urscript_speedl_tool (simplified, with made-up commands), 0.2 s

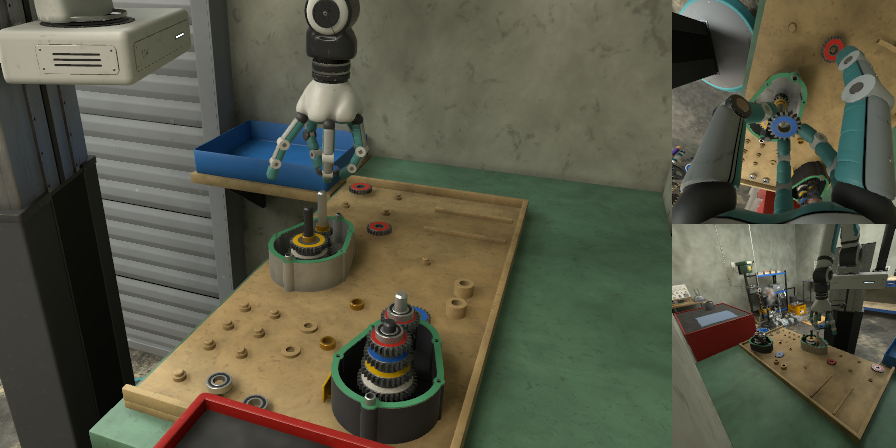R -13 353 952, -3 100 3, 58 4 -82, 36, tips 0 -27 146, 89 -29 145, 16 21 147, -15 20 146, -90 -29 144. Base. Camera 527, 0 43 90, 100 0 0

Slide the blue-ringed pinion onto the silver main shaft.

speedl(in_tool([-0.071, 0.035, 0.023, 0.06, 0.00, -0.03]), a=5)
rq_move(220)
set_thumb([0.000, 0.000, 0.000])
set_index([0.000, 0.000, 0.000])
set_middle([0.000, 0.000, 0.000])
set_ring([0.000, 0.000, 0.000])
set_little([0.000, 0.000, 0.000])
set_base([0.000, 0.000, 0.00])
